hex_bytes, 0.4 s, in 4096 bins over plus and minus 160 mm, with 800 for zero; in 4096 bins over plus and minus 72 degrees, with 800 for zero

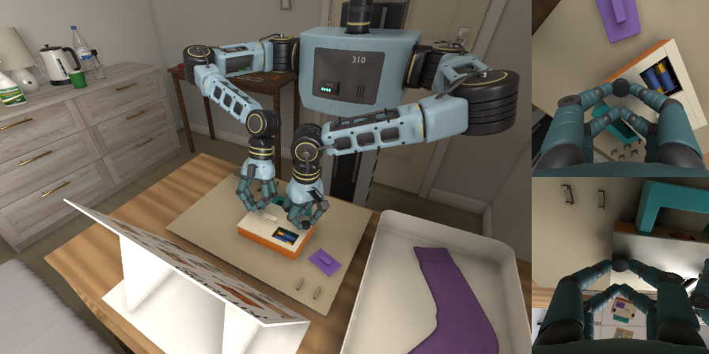R -51 492 545, -15 94 -32, 91 0 -42, 18, tips 19 -17 130, 19 17 131, -19 5 127, -19 -6 127. L 73 499 498, -1 100 3, -93 0 -36, 18, tips 18 18 130, 19 -17 131, -19 -7 127, -19 4 127. Base. Camera 563, -3 59 81, 100 4 0

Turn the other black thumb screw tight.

8057FC7FC800800800F918008008008008008008008008008008008007FB7DE8028077FF8D9F8E800800800800800800800800800800800800800800800
